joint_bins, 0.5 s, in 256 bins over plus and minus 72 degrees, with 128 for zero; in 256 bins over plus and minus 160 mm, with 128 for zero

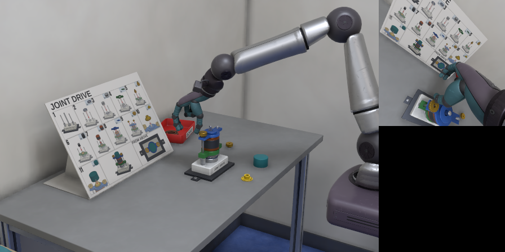R joints 20 27 45 93 -48 40 46, 607 121 147, -1 0 -100, 100 -1 -1, 48, tips 15 18 124, 24 81 125, 7 81 125, -10 40 66, -21 39 60. Torso joints 601. Base. Camera -254 1469 749, 50 -79 -35, -84 -54 0

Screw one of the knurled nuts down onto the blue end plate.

133 122 130 136 132 124 126 149 128 121 129 128 128 128 128 128 128 128 128 128 128 128 128 128 128 128 128
